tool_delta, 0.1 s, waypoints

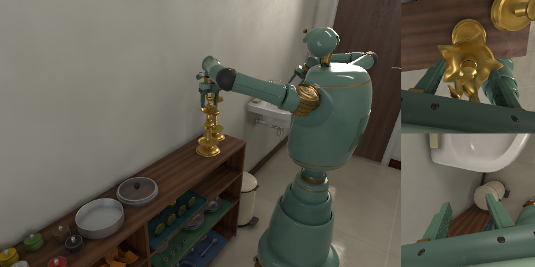R 640 545 1826, -38 86 33, 86 46 -22, 56. L 56 533 1388, -1 100 -1, 85 1 52, 70. Base. Camera 1621, 1 45 89, 100 -2 0

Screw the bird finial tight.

R500500500499500500500 L500500499500500431460 B500500500
